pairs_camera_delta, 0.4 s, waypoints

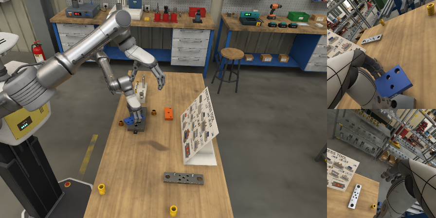R -66 -111 863, -4 78 63, 96 21 -20, 104, tips 9 -10 133, 25 112 135, 7 113 135, -11 113 131. L -187 55 1375, -4 78 63, -62 -51 60, 49, tips 13 -18 134, 27 -84 135, 7 -84 135, -11 -46 60. Base. Camera 1031, 3 -78 -63

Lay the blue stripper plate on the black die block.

R: position x=-1 y=+0 z=+0 rotation rx=+0.0 ry=+0.1 rz=-0.1 | L: position x=+6 y=-44 z=+34 rotation rx=+1.1 ry=-20.1 rz=-16.3 grip=-15 thumb thumb_x=+4 thumb_y=-43 thumb_z=-15 index index_x=-3 index_y=+23 index_z=-5 middle middle_x=-1 middle_y=+22 middle_z=-7 ring ring_x=+0 ring_y=+1 ring_z=+1 | base forward=+0 left=+0 turn_left=+0.0
